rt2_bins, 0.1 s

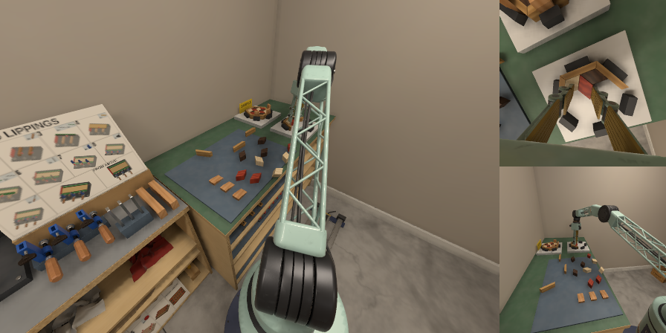R 477 -936 80, 6 10 -99, -49 -86 -12, 47. Base. Head -52 41. Camera 32 144 601, 47 -59 -66, -79 -62 0

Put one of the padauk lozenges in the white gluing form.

0 128 128 128 128 128 128 186 128 128 128 128 128
